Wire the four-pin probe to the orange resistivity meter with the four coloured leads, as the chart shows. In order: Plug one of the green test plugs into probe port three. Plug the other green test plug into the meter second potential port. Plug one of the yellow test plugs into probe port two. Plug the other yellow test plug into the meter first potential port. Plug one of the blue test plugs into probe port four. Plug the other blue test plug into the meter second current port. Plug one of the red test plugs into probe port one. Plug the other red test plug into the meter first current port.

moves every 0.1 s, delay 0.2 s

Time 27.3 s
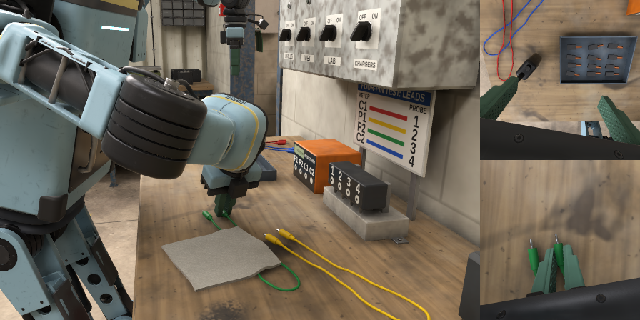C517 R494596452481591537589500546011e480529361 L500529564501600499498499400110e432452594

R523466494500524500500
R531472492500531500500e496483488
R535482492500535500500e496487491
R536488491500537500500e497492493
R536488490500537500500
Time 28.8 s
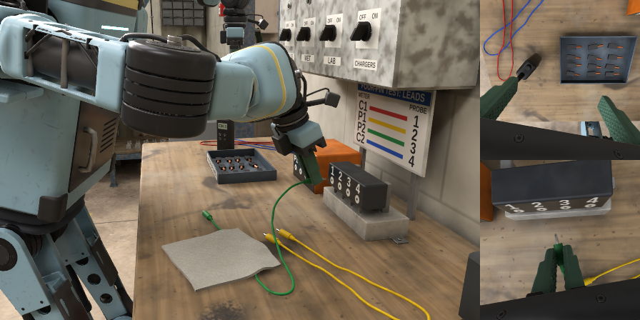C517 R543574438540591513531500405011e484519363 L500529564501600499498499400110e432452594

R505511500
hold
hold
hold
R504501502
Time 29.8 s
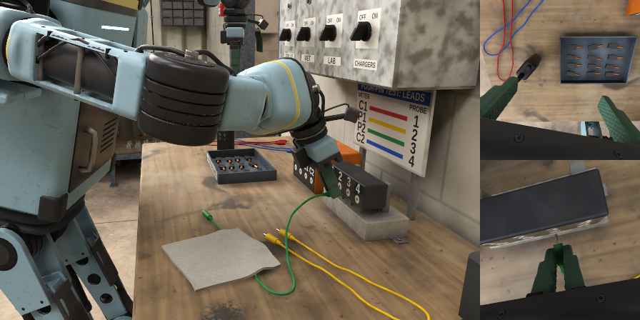C517 R551580438541591509521500402011e487522370 L500529564501600499498499400110e432452594

R509500502501500499500
R510499503501500498500
R510499503
R512499503
hold
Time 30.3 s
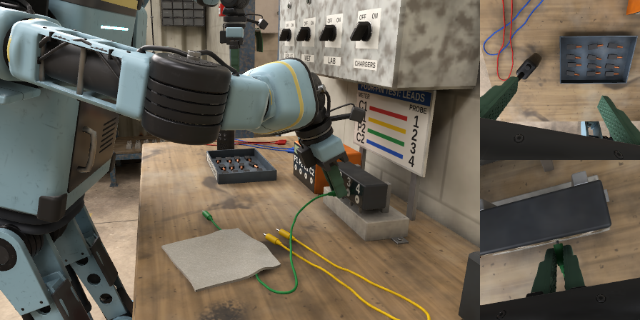C517 R554580439541591509520500402011e488523372 L500529564501600499498499400110e432452594

R508499502
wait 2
R504500501500500499500
R501501500500500500511
R500501500
hold
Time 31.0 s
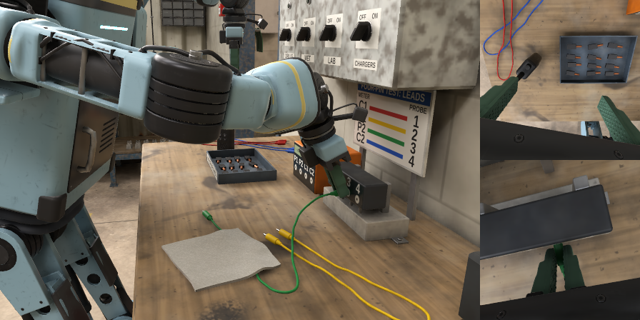C517 R555580439541591509521500402011e489523373 L500529564501600499498499400110e432452594

hold
R499498500
R498492500
R495483500500498500504
R482474501500490500500e496484485
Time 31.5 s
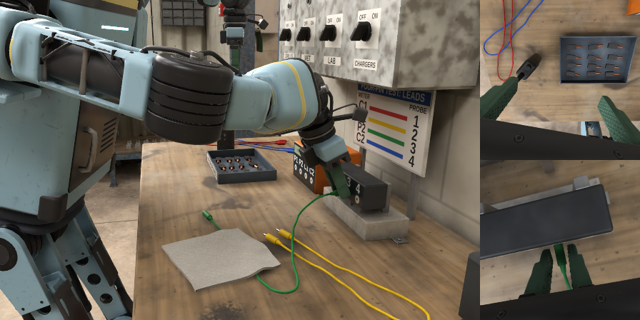C517 R555580439541591509521500402022e488523373 L500529564501600499498499400110e432452594

R468470503500480500500e492482476
R459478505500471500500e487488472
R453492507500465501500e485496473
R452500508500463501500e485500476
R451505507500462501500e486502479
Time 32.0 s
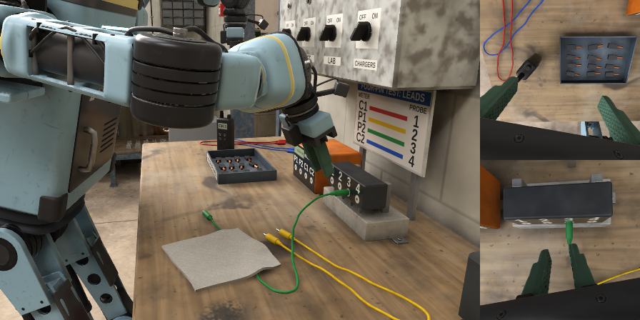C517 R543568441538591519545500411026e485516364 L500529564501600499498499400110e432452594

R451507507501462500500e487503483
R452508507501463500500e489503487
R452511507500463501500
R453513506500462501500
R453515505501462501500
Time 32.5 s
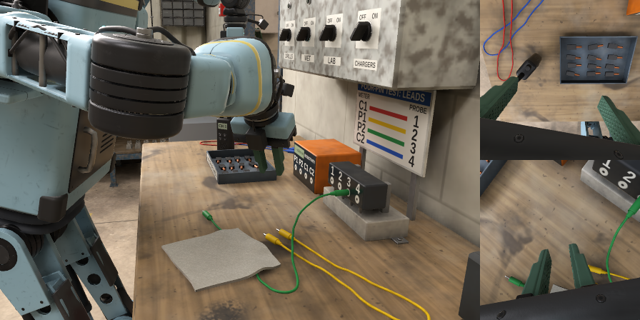C517 R517570445517591539592500460026e478517353 L500529564501600499498499400110e432452594

R454517505501463500500
R457522505500465500500
R461527504500469500500e503511508
R475526502500480500500
R490521500500492500500
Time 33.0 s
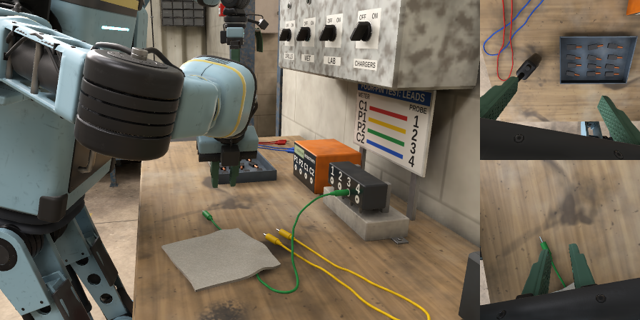C517 R493579447489591541596500527026e476522353 L500529564501600499498499400110e432452594

R498512500500498500500
hold
R500500500500500500500
R500500500
hold
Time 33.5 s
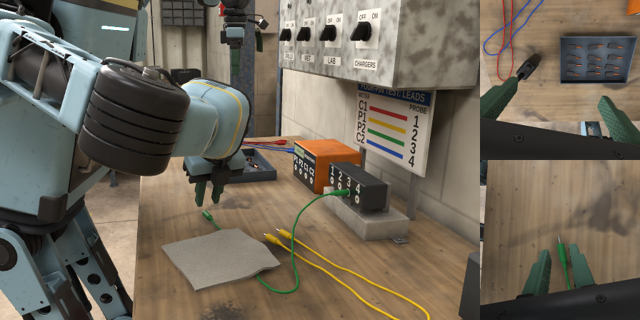C517 R486588448481591538590500544026e476526354 L500529564501600499498499400110e432452594

R501504500
R500510500
R500514500
R500514500
R500513500
R500511500
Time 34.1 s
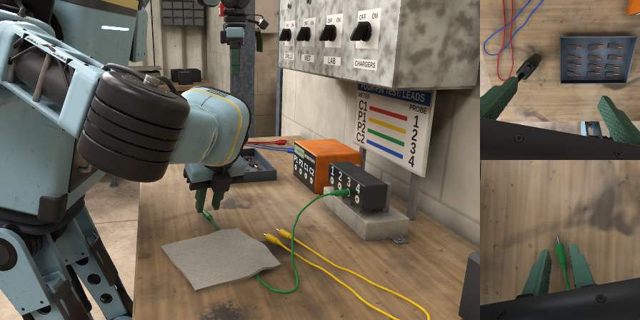C517 R486592448481591538590500544026e476528355 L500529564501600499498499400110e432452594

R500507500
hold
hold
R500501500500500500474
hold
hold
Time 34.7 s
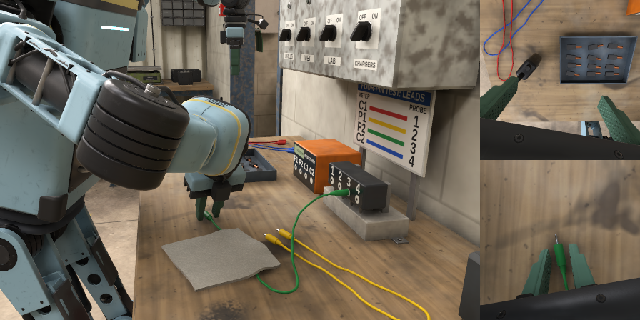C517 R486596448481591538590500544026e476530355 L500529564501600499498499400110e432452594

hold
hold
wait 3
R501493499
R504483498499500500500
R512467495496501498500
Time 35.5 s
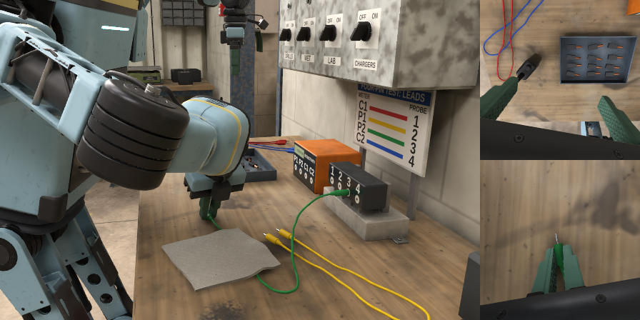C517 R486596448482591538590500544010e476530355 L500529564501600499498499400110e432452594

R518456492494501497500e509470500
R522449489493502497500e510465501
R524447488492502497500e510465502
R524447488492502497500e509466505
R525446489492501497500
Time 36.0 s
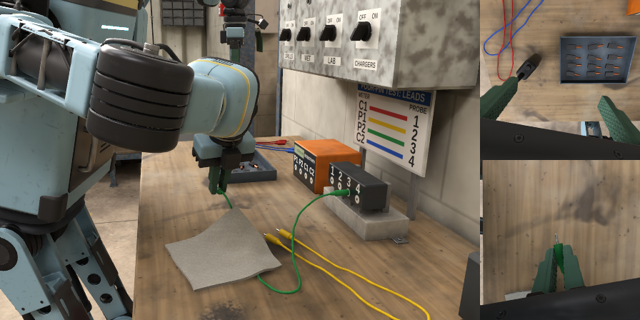C517 R493578445486594532591500542010e479518355 L500529564501600499498499400110e432452594

R525446489491502497500
R525448491491503497500
R528451502492510498500
R531458515494519499500e515469530
R530475531496527501500
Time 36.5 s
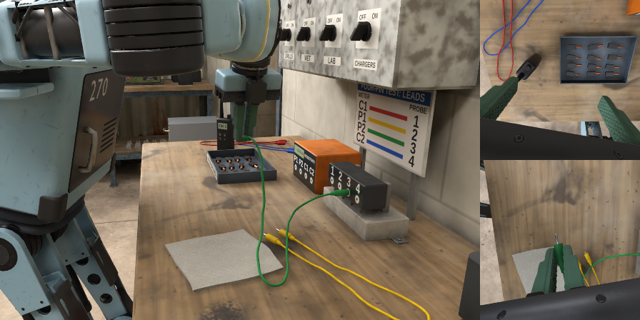C517 R506549439492598517592501538010e483501358 L500529564501600499498499400110e432452594

R526492544499533502500
R522507551502536502500
R520514551504537502500
R516522550506536501500e511508535
R514529549507536500500e509511531
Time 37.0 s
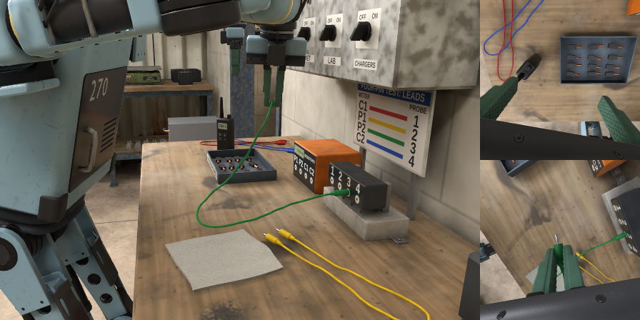C517 R521538456497599515599505489010e492492379 L500529564501600500498500400110e432452594

R511536546509535499500e507517526
R509541543510534498500e505522523
R507544540510533497500e503523522
R505547538510532496500e503524525
R505548538509532494500
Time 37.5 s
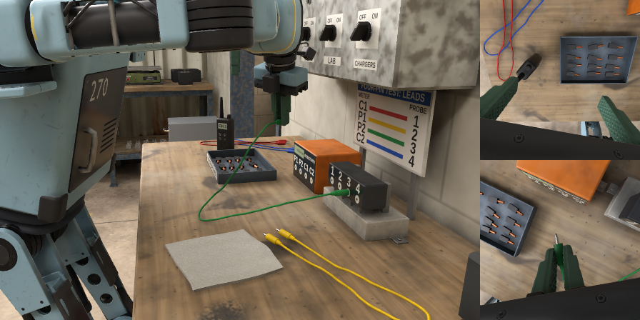C517 R528554481509596526572511432010e496499395 L500529564501600499498499400110e432452594

R505547537508530494500
R506548531507524494500
R508548522505517495500
R508538512503509497500
R506525505
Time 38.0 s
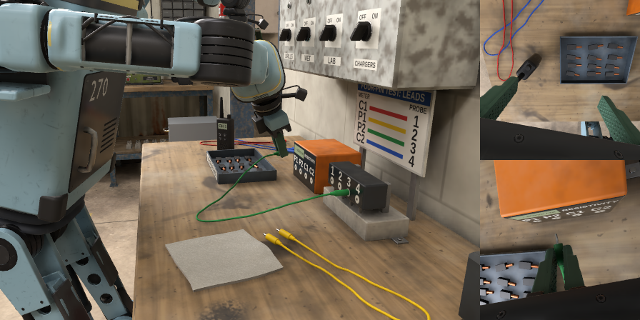C517 R532578500533590528528519406010e496513412 L500529564501600499498499400110e432452594

R503513501
R500505500500500500500
hold
hold
hold
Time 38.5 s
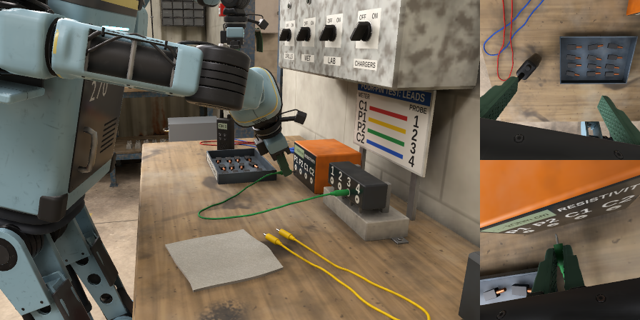C517 R534590503537589527520521404010e495521417 L500529564501600499498499400110e432452594

hold
R505500501e500497503
R509500503
R509499503500501499500
R507500503
R508500502
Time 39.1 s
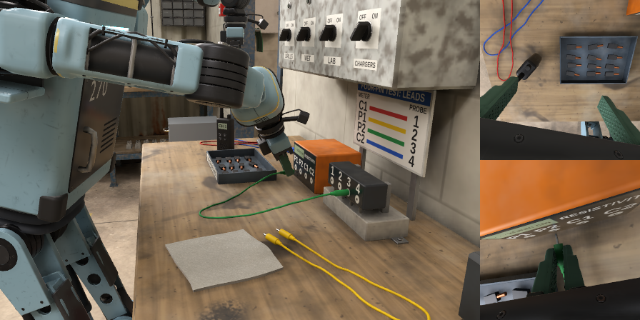C517 R537590504537589527520521404010e494520419 L500529564501600499498499400110e432452594

R508500501
R509499501501500499500
R511499501501500498500
R511499501
R513499501
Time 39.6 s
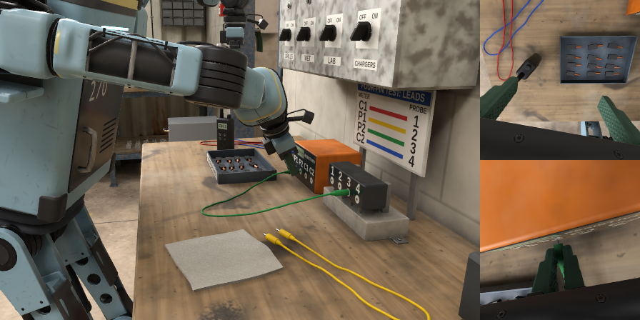C517 R540590505537589527520521404010e494521421 L500529564501600499498499400110e432452594

hold
R509499500
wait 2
R505499500
R501500500500500500512
hold
